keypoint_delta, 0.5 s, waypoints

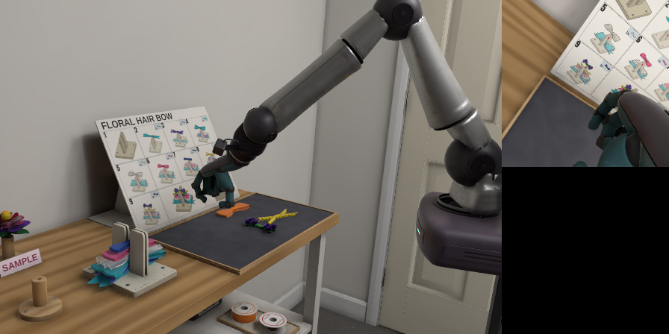R -68 392 1126, -1 100 0, -79 0 61, 25, tips 16 19 107, 16 74 107, 6 43 74, -10 40 66, -21 39 59. Base. Camera 489, 1 25 97, 100 -5 0

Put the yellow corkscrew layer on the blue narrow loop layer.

R633535647503500493502501505t500500499i500500500m500500500r500500500l500500501 B500500500
